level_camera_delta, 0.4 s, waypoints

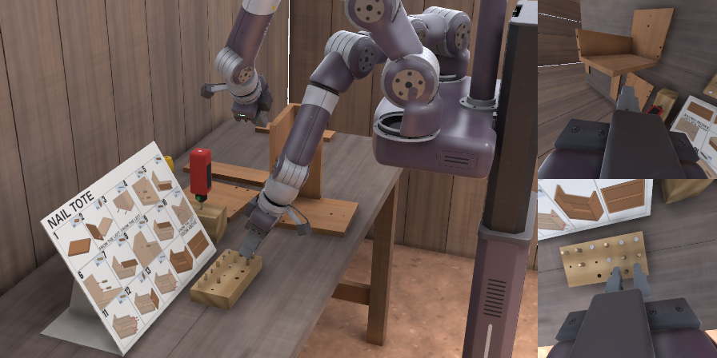R -43 831 1425, -40 91 16, 37 0 93, 23. L -19 589 1582, 22 76 61, -29 65 -70, 0. Base. Camera 1663, 0 42 91, 100 0 0

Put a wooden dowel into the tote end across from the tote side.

R497523496500500500500 L500500500 B500500500
